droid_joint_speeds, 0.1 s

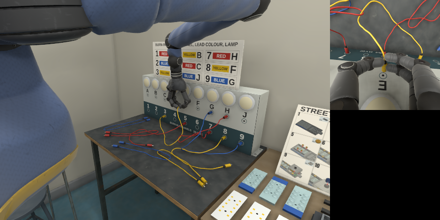R joints 98 34 -111 91 -73 -2 81, 866 -237 165, 13 -7 -99, 42 91 -1, 1, tips 0 -13 159, 15 8 159, -15 13 161. Torso joints 779. Base. Camera -148 -495 511, 89 30 -33, 32 -95 -1

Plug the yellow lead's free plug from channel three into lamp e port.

[0.00, 0.02, -0.02, 0.02, 0.06, -0.18, -0.04, 1.00, 0.000, 0.000, 0.000, 0.000, 0.000, 0.000, 0.000, 0.000, 0.000, 0.000, 0.000, 0.000, 0.00]
